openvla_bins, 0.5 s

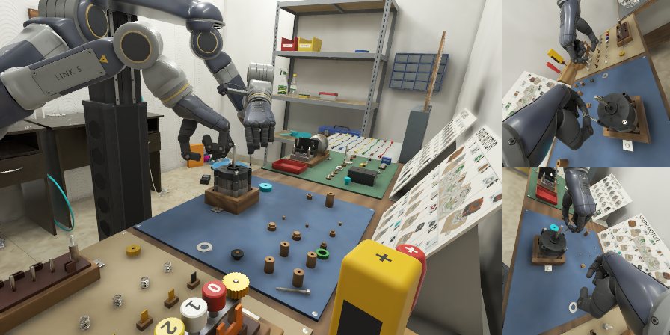R -90 -10 574, -7 95 32, 92 -6 38, 10, tips 18 29 107, 18 65 108, 7 44 74, -10 41 66, -22 39 59. L 3 -31 729, -1 98 19, 5 -19 98, 0, tips 17 -37 106, 19 -52 108, 6 -44 68, -10 -41 61, -21 -40 55. Base. Camera 332, 6 -95 -32

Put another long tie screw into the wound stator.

128 128 128 128 128 128 28 128 128 128 128 128 128 128 128 128 128 128 128 128 128 128 128 131 130 135 122 146 1 128 127 128 128 128 128 128 128 128 128 128 128 128 128 128 128 128 128
